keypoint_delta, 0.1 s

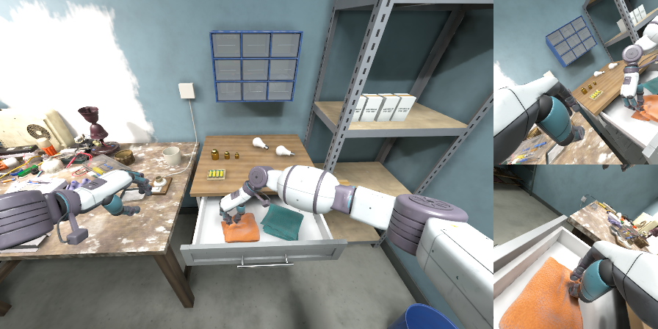R -62 671 491, -4 100 0, -99 -4 -10, 2, tips 21 44 154, 29 67 155, 5 65 156. L -321 421 380, 12 91 40, -26 41 -87, 36, tips 22 -30 153, 30 -86 154, 6 -87 154. Base. Head 0 37. Camera 1403, 0 60 80, 100 0 0

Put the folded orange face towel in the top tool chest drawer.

R499505499496501500505501501t501515495i500490496m501493497 L500500500499502496501498504t500500500i500500500m500499500
